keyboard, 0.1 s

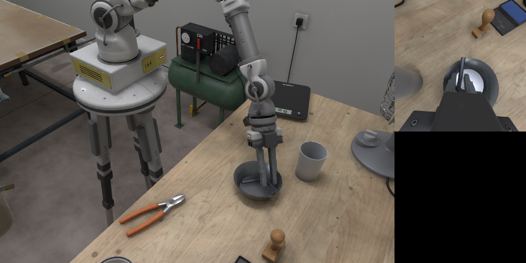R 191 633 541, 13 85 -50, -97 0 -26, 18. Camera 670, 0 65 76, 100 0 0

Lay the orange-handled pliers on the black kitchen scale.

> r8 z7
